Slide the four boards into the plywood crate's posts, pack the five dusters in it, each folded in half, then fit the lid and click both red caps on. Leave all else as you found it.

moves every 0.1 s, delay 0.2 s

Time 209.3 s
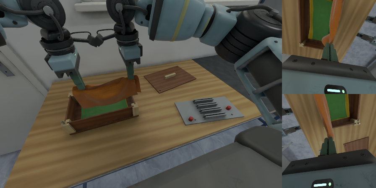C545 R490561334500600499467501595002e565519317 L449561319500600500533500406002e405498256 E482545

B501515500
B502514500
B501513500
B501512500
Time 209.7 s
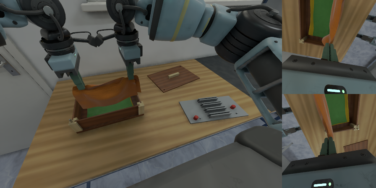C545 R490561334500600499467501595002e564519318 L449561319500600500533500406002e404498256 E482545

B501511500
B501510501
B501509501
B500507500
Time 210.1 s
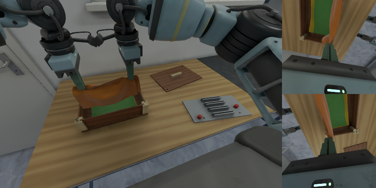C545 R490560334500600500467501595002e564519318 L449561319500600500533500406002e404498256 E482545

B500506500
B500505500
B501504500
B501503500
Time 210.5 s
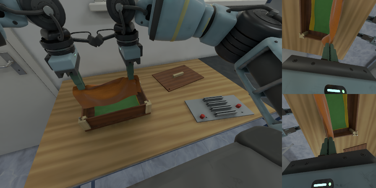C545 R490561334500600499467501595002e564519318 L449561319500600500533500406002e404498256 E482545

hold
hold
hold
hold
